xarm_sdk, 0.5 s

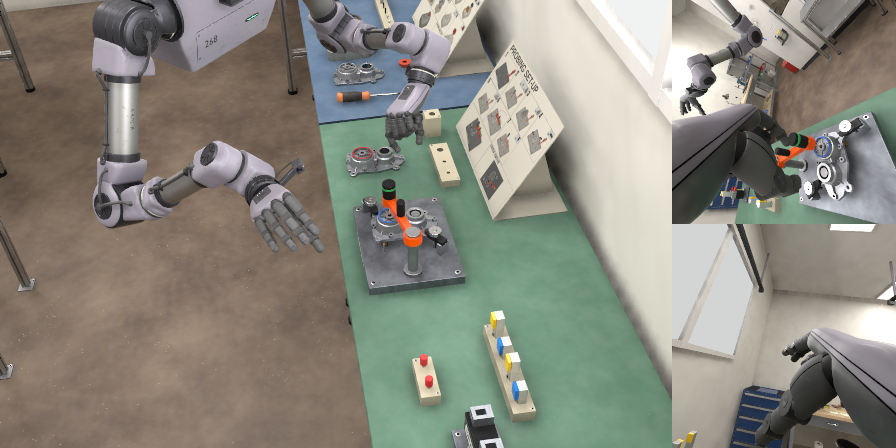R 569 -330 464, 88 -15 -44, 32 -50 80, 96, tips 15 -12 123, 26 105 124, 5 106 125, -16 106 122, -40 102 103. L 370 226 244, 37 -19 -91, 29 96 -8, 27, tips 15 -18 124, 23 -75 126, 5 -44 74, -11 -40 66, -27 -38 59. Base. Camera 1238 -1009 1333, -50 56 -66, 78 62 -7
right.set_servo_cartesian([568.9, -329.9, 464.4, 118.8, -23.5, 68.0])
right.set_gripper_position(850)
right.move_thumb(15.0, -12.1, 123.1)
right.move_index(25.9, 105.4, 124.4)
right.move_middle(5.0, 106.3, 125.3)
right.move_ring(-16.1, 106.2, 121.7)
right.move_little(-39.7, 102.0, 103.2)
left.set_servo_cartesian([369.5, 226.3, 244.2, -175.0, 23.7, 165.4])
left.set_gripper_position(235)
left.move_thumb(15.1, -17.8, 124.4)
left.move_index(23.0, -75.0, 125.6)
left.move_middle(5.0, -43.8, 74.2)
left.move_ring(-11.3, -39.8, 66.0)
left.move_little(-27.0, -37.6, 59.3)
base.move(0.0, 0.0, 0.0)

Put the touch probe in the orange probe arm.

right.set_servo_cartesian([568.8, -330.7, 464.6, 118.8, -23.4, 68.1])
right.move_thumb(15.0, -12.0, 123.1)
left.set_servo_cartesian([373.4, 254.7, 241.6, -174.4, 23.4, 166.0])
left.set_gripper_position(237)
left.move_thumb(15.0, -18.1, 124.4)
left.move_index(23.3, -75.0, 125.6)
left.move_middle(5.0, -43.8, 74.3)
left.move_ring(-11.4, -39.7, 66.0)
left.move_little(-27.5, -38.1, 58.7)
base.move(-0.1, 0.0, 0.0)
